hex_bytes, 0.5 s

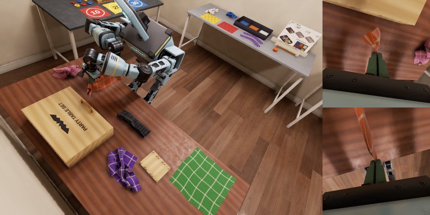R -186 833 970, -12 99 10, -75 -16 64, 2. L -300 832 832, -13 99 10, -76 -16 63, 2. Base. Camera 1005, 15 76 63, 98 -19 0

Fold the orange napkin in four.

7FABC78765E480E802FFF805BC887C5E77EF7FEFFF800800800
